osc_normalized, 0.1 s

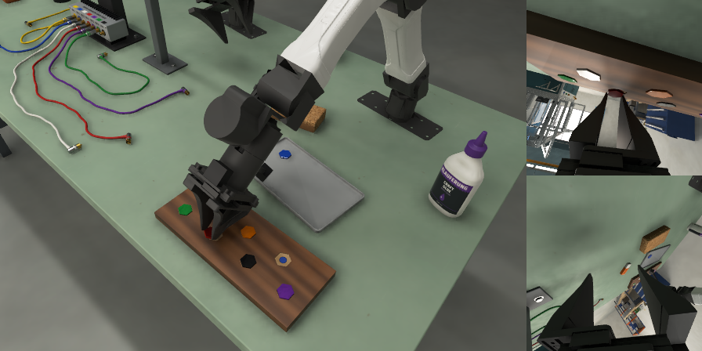R 229 -89 100, 26 60 -76, -39 78 48, 75. L 597 307 31, 73 2 -68, -10 99 -9, 22. Camera 783 636 545, -46 -52 -72, -75 66 2

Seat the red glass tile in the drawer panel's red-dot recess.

[0.000, 0.000, 0.000, 0.000, 0.000, 0.000, -1.00, -0.002, 0.009, -0.001, 0.002, -0.005, 0.005, 0.51]
